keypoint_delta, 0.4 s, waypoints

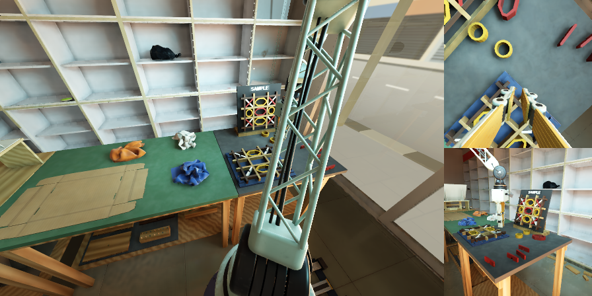R 367 535 791, 0 100 0, 77 0 -63, 18. Base. Camera 651, 0 61 79, 100 0 0

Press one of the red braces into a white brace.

R644501538509500509492499493 B500500500
